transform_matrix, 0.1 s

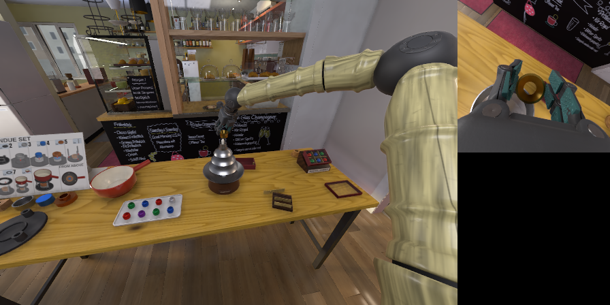R 913 -113 1104, 55 16 -82, 29 -96 0, 54. Base. Camera 139 -16 1443, 83 -14 -53, -17 -99 0
matrix: 0.786 0.288 0.547 0.913 0.238 -0.958 0.163 -0.113 0.571 0.002 -0.821 1.104; gripper: 0.054
base: 0.000 0.000 0.000

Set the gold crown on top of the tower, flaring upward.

matrix: 0.796 0.254 0.549 0.878 0.211 -0.967 0.142 -0.106 0.567 0.003 -0.824 1.142; gripper: 0.044
